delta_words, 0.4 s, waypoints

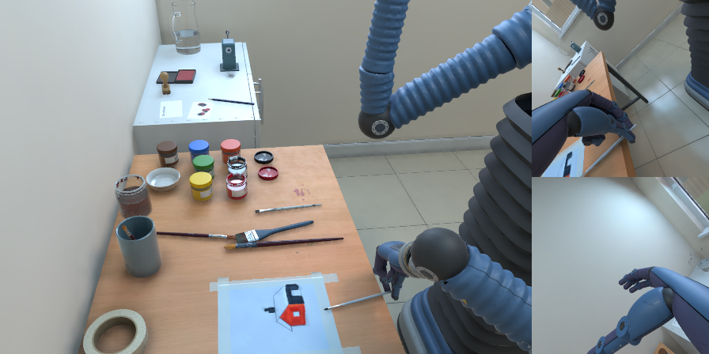R 110 86 1081, -78 -4 -62, -61 -11 78, 116, tips 15 -27 139, 23 111 142, 6 111 142, -11 111 137. L 267 711 569, -1 100 0, 25 0 -97, 2, tips 15 -32 144, 24 -49 142, 6 -48 142, -9 -31 67. Camera 719, 0 59 81, 100 0 0

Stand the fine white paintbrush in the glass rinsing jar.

R right 0 L left 4 up 23 near 1 close 2t501493500i499505498m500504498r500498495
